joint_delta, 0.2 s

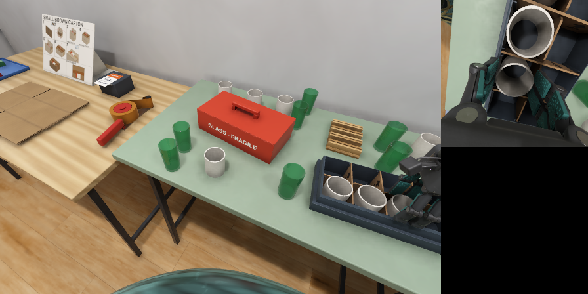R joints 138 74 55 138 -73 -89 -23, 471 -318 78, 0 0 -100, 99 -13 0, 61. Torso joints 466. Base. Camera 129 21 497, 69 19 -70, 26 -96 0

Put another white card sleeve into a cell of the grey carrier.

R527493514484535477492500 B500500500
